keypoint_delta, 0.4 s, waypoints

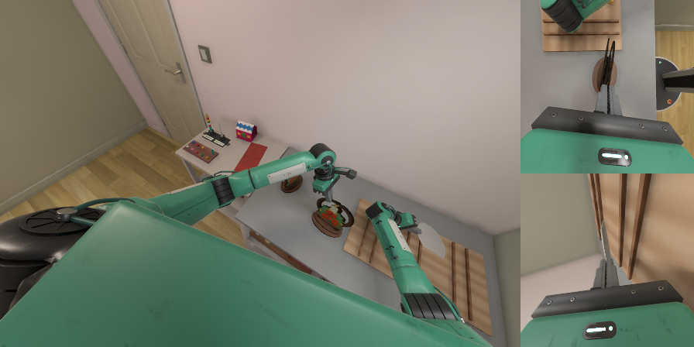R 685 761 254, 90 35 -27, -33 94 10, 1. L 280 623 341, 34 89 -30, -70 3 -71, 2. Base. Camera 829, 0 80 60, 100 0 0

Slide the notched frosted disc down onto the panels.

R501501501498504500501496499 L502506500499501502494501494 B500500500
